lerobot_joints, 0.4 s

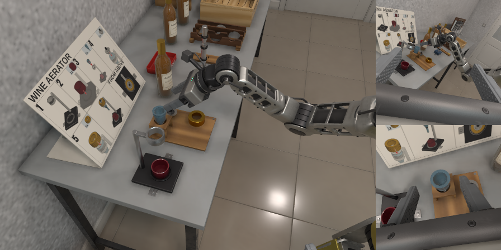R joints 24 37 8 104 -152 83 12, 547 -437 167, 73 -16 -67, -21 -98 0, 65. L joints 38 51 -9 131 -70 52 -6, 370 95 395, 27 -96 -7, -94 -28 19, 110. Torso joints 412. Base. Camera 452 206 785, 5 -66 -75, -100 -6 -1
{"right_j1.pos": 23.8, "right_j2.pos": 36.6, "right_j3.pos": 7.8, "right_j4.pos": 103.8, "right_j5.pos": -152.4, "right_j6.pos": 82.5, "right_j7.pos": 11.6, "right_grip.pos": 59, "left_j1.pos": 37.5, "left_j2.pos": 51.0, "left_j3.pos": -9.0, "left_j4.pos": 130.6, "left_j5.pos": -69.9, "left_j6.pos": 51.9, "left_j7.pos": -6.0, "left_grip.pos": 100, "t1.pos": 411.6, "forward.pos": 0.0, "left.pos": 0.0, "turn_left.pos": 0.0}

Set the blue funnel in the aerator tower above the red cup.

{"right_j1.pos": 24.1, "right_j2.pos": 35.6, "right_j3.pos": 6.4, "right_j4.pos": 99.6, "right_j5.pos": -153.4, "right_j6.pos": 78.5, "right_j7.pos": 10.8, "right_grip.pos": 59, "left_j1.pos": 37.5, "left_j2.pos": 51.0, "left_j3.pos": -9.1, "left_j4.pos": 130.6, "left_j5.pos": -69.9, "left_j6.pos": 51.9, "left_j7.pos": -6.0, "left_grip.pos": 100, "t1.pos": 411.6, "forward.pos": 0.0, "left.pos": 0.0, "turn_left.pos": 0.0}
